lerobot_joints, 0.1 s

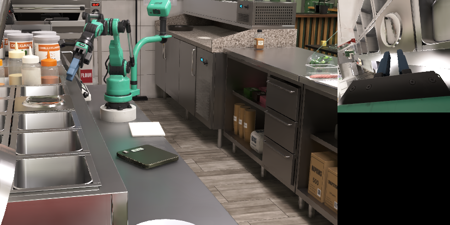R joints 66 32 86 -15 43 -95, 194 -503 270, 14 -74 -66, -53 50 -68, 15. Camera 1212 -1670 543, -49 84 -24, 86 51 2
{"j1.pos": 65.5, "j2.pos": 32.4, "j3.pos": 85.9, "j4.pos": -15.0, "j5.pos": 42.7, "j6.pos": -95.1, "grip.pos": 20}

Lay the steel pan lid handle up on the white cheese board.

{"j1.pos": 64.9, "j2.pos": 39.1, "j3.pos": 88.3, "j4.pos": -25.6, "j5.pos": 37.2, "j6.pos": -81.8, "grip.pos": 20}
